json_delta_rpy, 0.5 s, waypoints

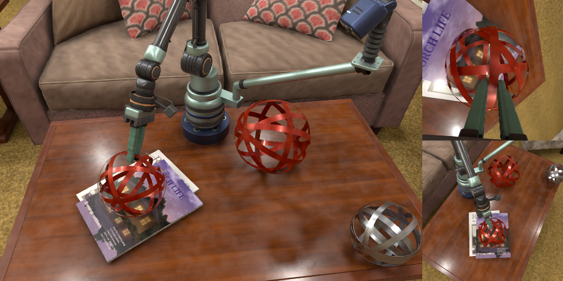R 367 34 665, 47 4 -88, 87 14 48, 14. Camera 753 572 1314, -59 -43 -69, -58 82 -1

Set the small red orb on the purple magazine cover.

{"arm": {"position": {"x": -0.1, "y": 0.6, "z": -1.8}, "rotation": {"roll": -0.1, "pitch": -0.1, "yaw": -0.1}, "grip": 0.09}}
